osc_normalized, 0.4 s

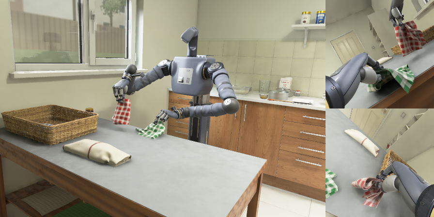R 595 -130 188, 9 1 -100, 98 18 9, 0, tips 14 37 125, 23 49 125, 6 52 127, -10 43 56, -22 42 51. L 474 64 64, 70 -27 -67, -68 6 -73, 0, tips 15 -35 125, 25 -49 125, 6 -50 125, -10 -43 56, -22 -42 51. Base. Camera 1557 1048 463, -74 -64 -21, -66 75 4

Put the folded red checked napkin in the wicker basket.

[0.000, 0.000, 0.000, 0.000, 0.000, 0.000, 1.00, 0.000, 0.000, 0.000, 0.000, 0.000, 0.000, 0.000, 0.000, 0.000, 0.000, 0.000, 0.000, 0.000, 0.000, 0.000, 0.113, 0.011, 0.119, -0.043, 0.352, 0.000, 1.00, 0.000, 0.000, 0.000, 0.000, 0.000, 0.000, 0.000, 0.000, 0.000, 0.000, 0.000, 0.000, 0.000, 0.000, 0.000, 0.000, 0.000, 0.000]
